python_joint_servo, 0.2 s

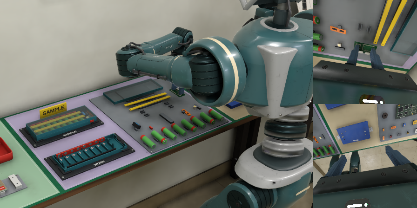R joints -10 112 21 131 -68 83 -134, 312 -314 240, 0 0 -100, 0 -100 0, 110. L joints 75 9 -88 84 -105 87 164, 446 -25 52, 0 0 -100, 100 -1 0, 32. Torso joints 390. Base. Camera -739 1025 934, 67 -54 -52, -60 -80 5
right.servo_j([-0.175, 1.949, 0.358, 2.289, -1.180, 1.449, -2.346])
right.gripper.move(0.110)
left.servo_j([1.300, 0.164, -1.544, 1.465, -1.835, 1.522, 2.864])
left.gripper.move(0.032)
torso.move(0.390)
base.move(0.000, 0.000, 0.000)

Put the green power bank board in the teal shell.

right.servo_j([-0.177, 1.949, 0.358, 2.290, -1.182, 1.447, -2.344])
left.servo_j([1.314, 0.331, -1.558, 1.653, -1.816, 1.520, 2.887])
left.gripper.move(0.001)
